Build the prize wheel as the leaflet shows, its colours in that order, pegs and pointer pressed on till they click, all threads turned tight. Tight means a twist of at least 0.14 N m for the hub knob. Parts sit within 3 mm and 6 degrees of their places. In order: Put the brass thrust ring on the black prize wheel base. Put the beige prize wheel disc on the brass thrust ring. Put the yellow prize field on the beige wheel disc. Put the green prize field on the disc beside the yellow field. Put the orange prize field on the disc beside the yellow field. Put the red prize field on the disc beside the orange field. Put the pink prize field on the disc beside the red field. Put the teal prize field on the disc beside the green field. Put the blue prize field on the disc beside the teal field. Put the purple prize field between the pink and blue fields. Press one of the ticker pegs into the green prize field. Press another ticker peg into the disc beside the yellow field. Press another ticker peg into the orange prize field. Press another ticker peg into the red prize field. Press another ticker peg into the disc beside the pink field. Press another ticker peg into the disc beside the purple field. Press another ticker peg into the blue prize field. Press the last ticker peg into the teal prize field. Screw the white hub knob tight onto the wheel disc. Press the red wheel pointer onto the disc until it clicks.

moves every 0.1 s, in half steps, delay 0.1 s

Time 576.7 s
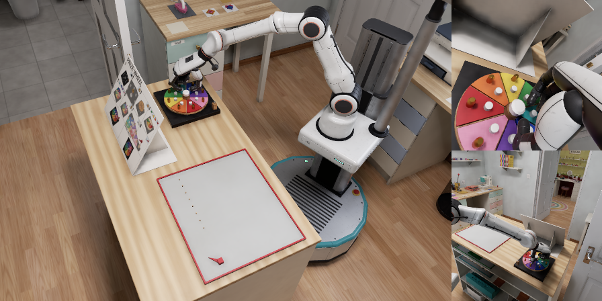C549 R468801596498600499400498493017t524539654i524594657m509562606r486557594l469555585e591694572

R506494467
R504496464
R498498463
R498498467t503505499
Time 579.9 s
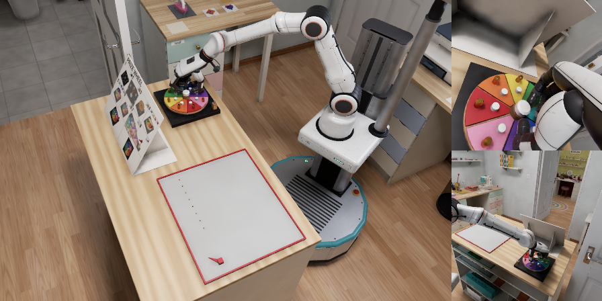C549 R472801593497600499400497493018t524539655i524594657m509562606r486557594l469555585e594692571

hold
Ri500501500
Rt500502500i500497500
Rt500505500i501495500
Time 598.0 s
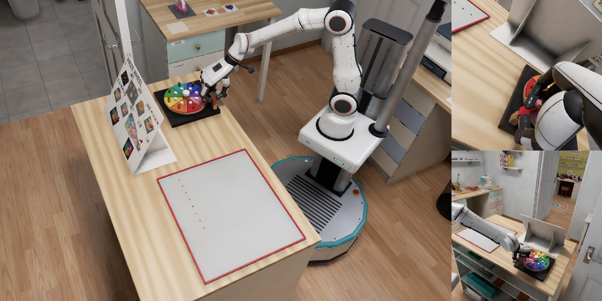C549 R503800581497600497409496459003t525548654i527581656m510564589r486561579l469560572e613683567

hold
hold
R502500498
R502496498
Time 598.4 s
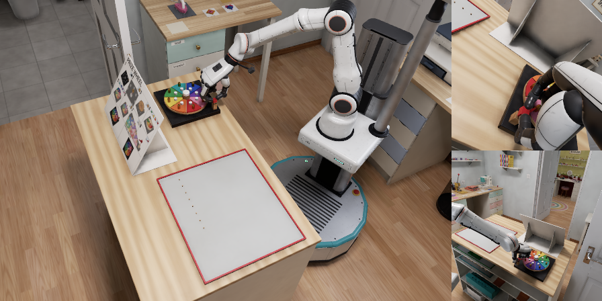C549 R503800581497600497409496459003t525548654i527581656m510564589r486561579l469560572e613683567

R502494500t503515494
R502496502
hold
R502502498
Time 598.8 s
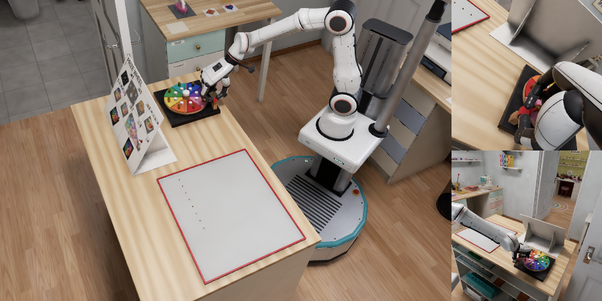C549 R503799581497600497409496459003t526548655i527581656m510564589r486561579l469560572e614683567

R502504498
R500506498
hold
hold
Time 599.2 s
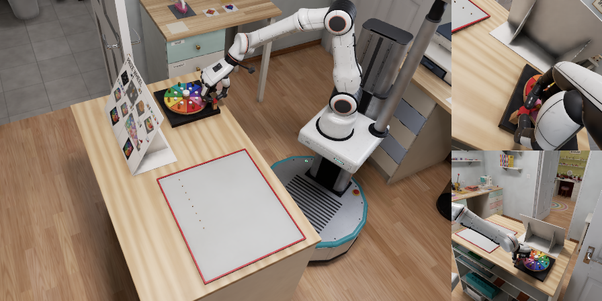C549 R503801581497600497409496459003t526548655i527581656m510564589r486561579l469560572e613683567

hold
R502506500
R502514500
R500518498
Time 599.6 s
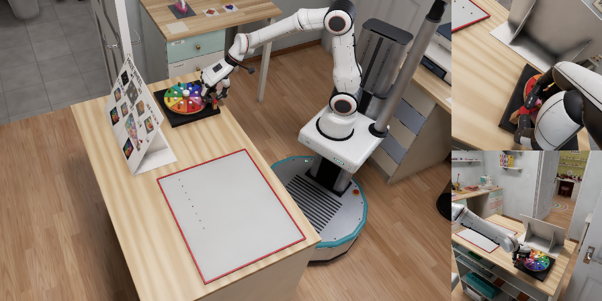C549 R503801581497600497409496459003t526548655i527581656m510564589r486561579l469560572e613683567

R502518498
R502518498
hold
hold
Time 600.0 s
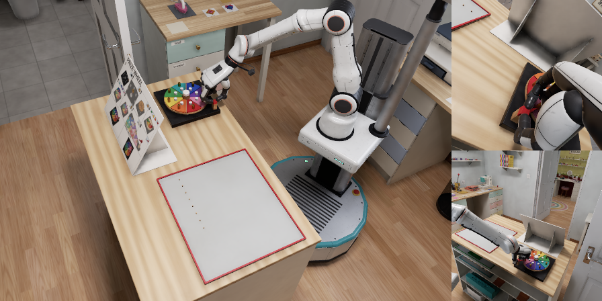C549 R503803581497600497409496459003t526548654i527581656m510564589r486561579l469560572e612683567

R502512498t501511495i501490495
R502508498t500504499i500496499
R502506498t500499500i500501500
R502504500t500499500
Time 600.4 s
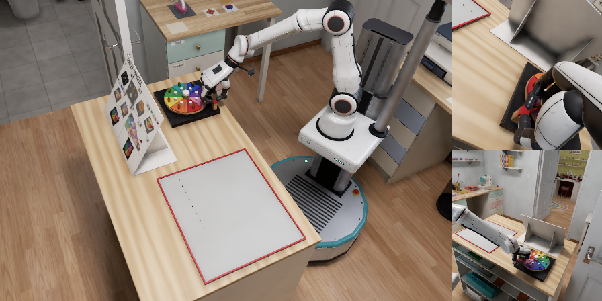C549 R503803581497600497409496459004t526547654i526581656m510564589r486561579l469560572e612683567

R502502500t500498500i500502500
R502496498t500497500i500502500
R502480498t500494500i499508500m500499502r500499502l500499502
R502458498t499488502i498514500m500499508
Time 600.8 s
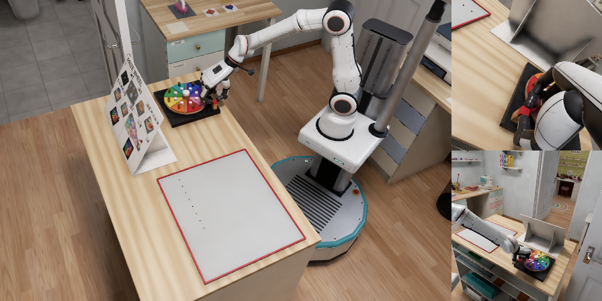C549 R503801581497600497409496459010t526544654i526585656m510564590r486561580l469559572e613683567

R502434500t497486505i497517502r500497508l501497507
R502418498t494485513i496517511m499500509r500498506l501498504
R507410497t496486518i497516521m499500508r500496506l501498508
R515406496t499484516i498512517m499499507r500497505l501499506
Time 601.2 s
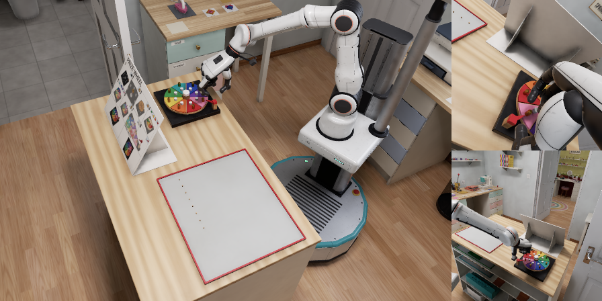C549 R503787581497600497409496459035t522528664i522605664m509563599r486558587l469557578e618681565

R532422493t502491509r500498504l501499506
R546442490t501496503i500504502r500500503
R548472490m500500501r500501502
R544492491r500501502
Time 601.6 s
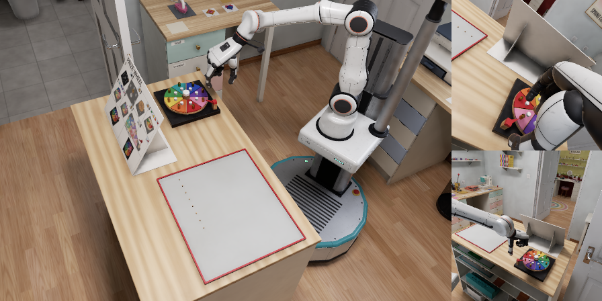C549 R511772579496600498409496459051t522516676i521616677m508562605r486556592l470555584e630679560

R527500495t499499500
hold
Rr500501501
hold
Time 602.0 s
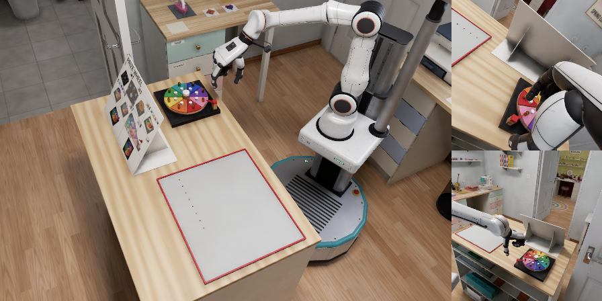C549 R516772579497600497409496459052t521516676i521617678m508562605r486556593l470555585e635678558

hold
hold
hold
hold
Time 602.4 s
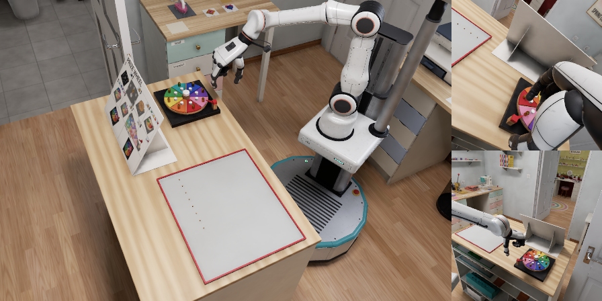C549 R515772579497600497409496459053t521515676i521617678m508562605r486557594l470555585e635678558

hold
hold
hold
hold
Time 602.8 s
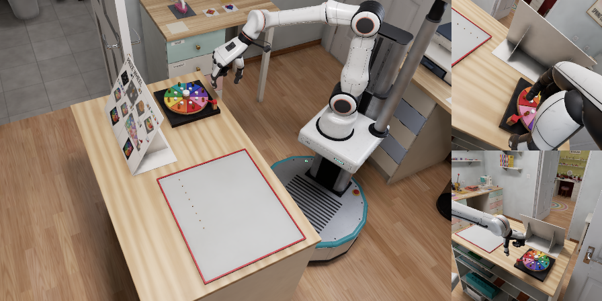C549 R515772579497600497409496459053t521515676i521617678m508562605r486557594l470555585e635678558

done
